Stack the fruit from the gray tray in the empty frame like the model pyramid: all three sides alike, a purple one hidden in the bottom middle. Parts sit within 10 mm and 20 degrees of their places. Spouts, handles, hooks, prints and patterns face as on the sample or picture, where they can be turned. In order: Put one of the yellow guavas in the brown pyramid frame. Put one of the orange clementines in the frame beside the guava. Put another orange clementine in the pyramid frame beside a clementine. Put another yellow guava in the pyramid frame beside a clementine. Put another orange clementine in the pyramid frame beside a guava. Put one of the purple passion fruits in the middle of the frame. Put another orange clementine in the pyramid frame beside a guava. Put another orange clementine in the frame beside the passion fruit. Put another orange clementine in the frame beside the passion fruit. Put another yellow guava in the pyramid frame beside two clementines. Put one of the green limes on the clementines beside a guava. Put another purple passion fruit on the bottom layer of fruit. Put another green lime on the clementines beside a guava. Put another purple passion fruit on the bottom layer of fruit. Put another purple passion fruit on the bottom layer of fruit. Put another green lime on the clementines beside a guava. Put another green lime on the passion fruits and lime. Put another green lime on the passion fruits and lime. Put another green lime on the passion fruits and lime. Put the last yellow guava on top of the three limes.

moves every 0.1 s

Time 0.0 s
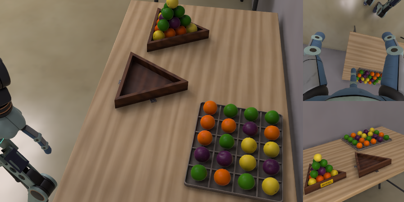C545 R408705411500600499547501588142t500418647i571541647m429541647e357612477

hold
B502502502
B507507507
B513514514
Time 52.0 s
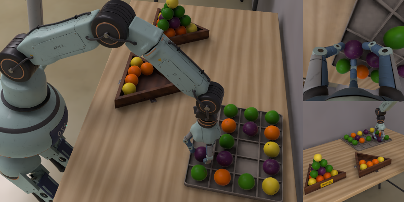C545 R539769459500600499596499471049t500468647i528516647m473516647e471656481

Rt500508498i490494497m510494496
Rt500509497i489494496m511493496
hold
hold
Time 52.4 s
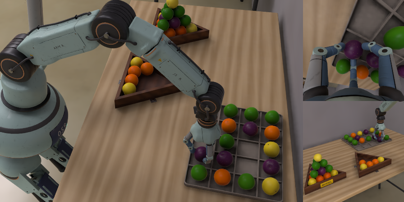C545 R539769459500600499596499471046t500469646i527516646m473515646e471656481

R500498500
R500495500
R500490500
R499485502
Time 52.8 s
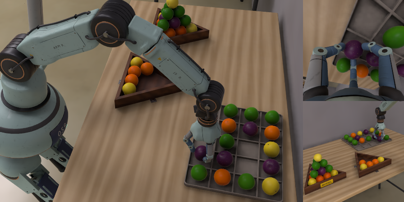C545 R539767459500600499596500471046t500469646i527516646m474515646e470654482

R496480508
R492478516501500500500
R487480526502500502500
R482484535503500504500
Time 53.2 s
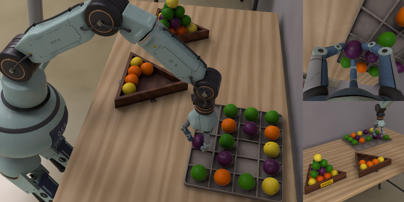C545 R536758466500600501596500471046t500469646i527516646m474515646e466647485

R478489542504500505500
R477493546505500505500
R475495549505500505500
R475496548505499506500
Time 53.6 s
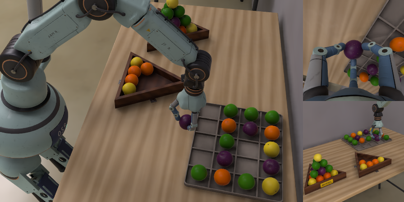C545 R526754486493600507596508472046t500469646i527516646m474515646e462639493

R476496548506500506500
R476496548506500506500
R475496549505500505500
R475496548505500505500
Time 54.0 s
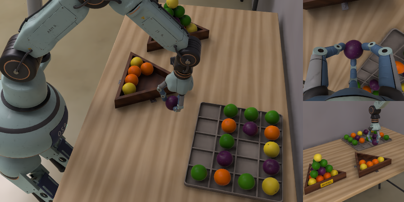C545 R516753508486598514595518473046t500469646i527516646m474515646e458635500

R476496547506500506500
R476497548506500506500
R476497548505499505500
R476497548505499505500
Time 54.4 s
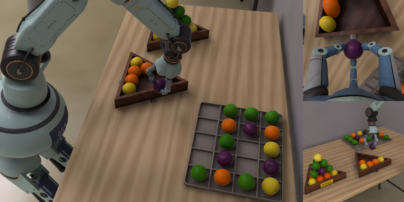C545 R506751529478595521593527475046t500469646i527516646m474515646e455632507

R475498548506500506500
R476500546506500506500
R479504541504500504500
R483509533502500502500
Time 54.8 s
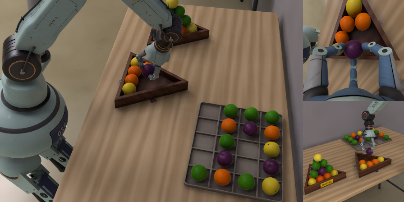C545 R496751549471592527591535478046t500469646i527516646m474515646e454632514

R489514521
R496515509
R499509503501500500500
hold
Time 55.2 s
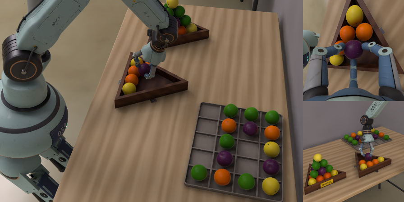C545 R493757555471591528591536478046t500469646i527516646m474515646e456634518

R500500500
hold
hold
R500507500
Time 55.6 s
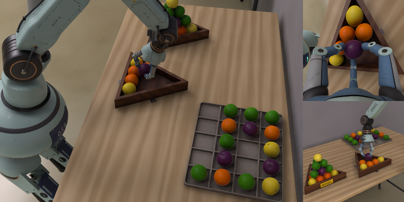C545 R493757555471591529591536478046t500469646i527516646m474515646e456634518

R500514500
R501517500
R501516499501500500500
R500513499
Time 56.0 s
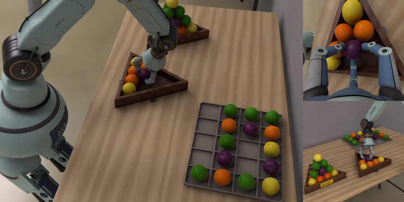C545 R493764555470591529591536478046t500469646i527516646m474515646e460638518

R500510500t500506498i493495498m508496497
R500506500t500502499i498498499m503499499
Rt500499500i501501500m499500500
Rt500497500i502502500m497501500
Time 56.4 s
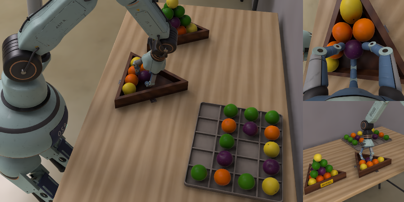C545 R493766555470591529591536478049t500468646i528516646m473516646e462639519

R500500500t500497500i503502500m497501500
hold
Rt500498500m497502500
R501499499
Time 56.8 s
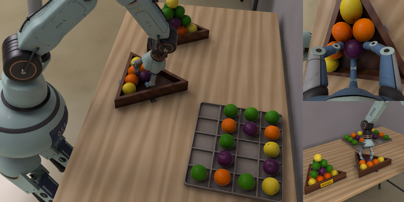C545 R493766555471591529591536478055t500465646i531518646m469517646e462639519

R503492497i501500500
R507484494
R516478486499500499500t500499500
R527477478498500498500
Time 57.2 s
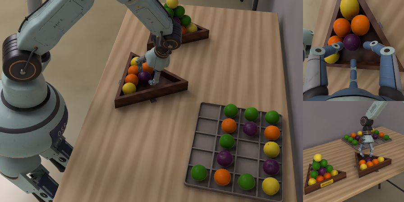C545 R498759551472592528591535478057t500464646i531518646m468518646e460637516

R535482471496500497500
R539490467495500496500
R542495466494500494500
R543497466494500494500
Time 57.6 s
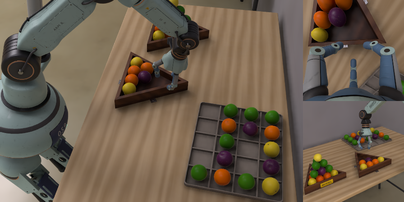C545 R515754536478595522593527475057t500463646i531518646m468518646e462639511

R542498467494500494500
R543498466494500494500
R542498465494500493500
R542498466494500493500
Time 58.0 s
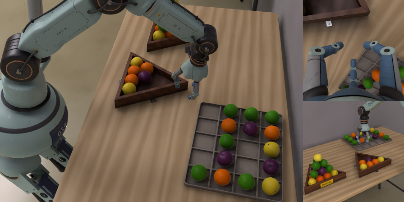C545 R533753520486598513595517474057t500463646i531518646m468518646e467645507

R542498467494500494500
R543498466494500494500
R543499466494500493500
R542500466494500493500
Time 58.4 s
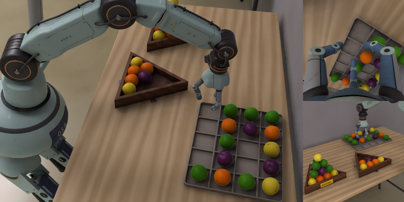C545 R552753504495600505596507472057t500463646i531518646m468518646e474655503

R541503467495500494500
R540508468495500495500
R528515478
R516520487
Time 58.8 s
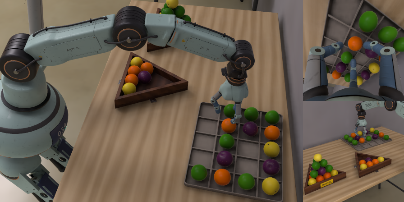C545 R566757492499600499596501472057t500463646i531518646m468518646e481671498

R507513495
R502505499
hold
R500500501
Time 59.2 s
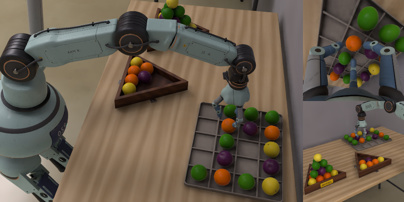C545 R567759491500600499596500472057t500463646i531518646m468518646e483675498

hold
hold
R500507500500500499500
R500513500
R500516501
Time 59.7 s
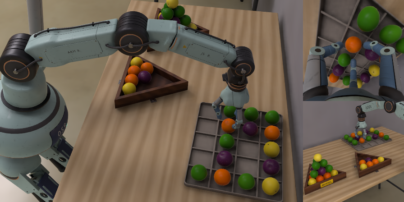C545 R567762491501600499596499472057t500463646i531518646m468518646e483675498

R500517501
R501514500
R500510500t500504500i496498500m504498500
R500505500
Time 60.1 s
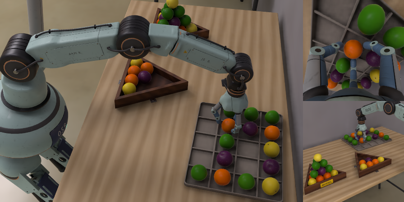C545 R567768492501600499596499472056t500464646i531518646m469518646e484679498

R500502500m504498500
Rt500504500i496498500m504498500
Rt500500501i499500500m501499500
Rt500503499i495497498m505497498
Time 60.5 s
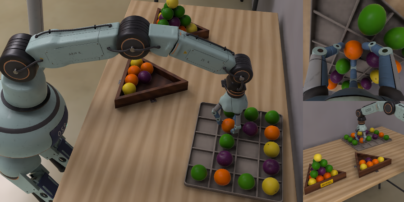C545 R567769492501600499596499472050t500467647i528516646m472516647e484679498

Rt500506498i491495497m509494497
Rt500509497i490494496m511494496
hold
Ri491495497
R500498500t500507498
R500495500
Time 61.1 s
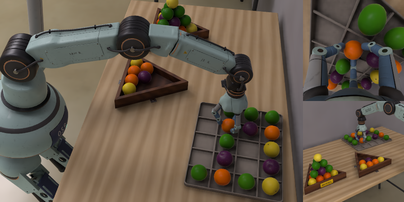C545 R567769492501600499596499472046t500468646i527515646m473515646e484679498

R500490501
R499485501
R493481504
R486478509500502501500
